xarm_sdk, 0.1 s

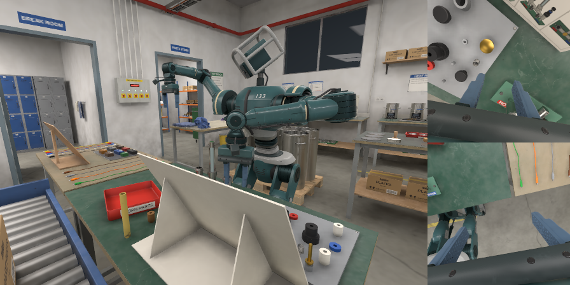R 285 -437 363, 0 0 -100, 0 -100 0, 110. L 470 189 123, 0 -1 -100, 38 -92 1, 49. Base. Camera 984 591 395, -70 -68 -20, -70 72 -2
right.set_servo_cartesian([285.3, -436.9, 362.8, -180.0, 0.0, 0.0])
right.set_gripper_position(850)
left.set_servo_cartesian([470.4, 188.7, 122.7, 179.4, 0.5, 22.5])
left.set_gripper_position(375)
base.move(0.0, 0.0, 0.0)

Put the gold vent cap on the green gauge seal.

left.set_servo_cartesian([483.5, 220.5, 85.7, 179.5, 0.2, 30.4])
base.move(0.0, 0.2, 0.0)
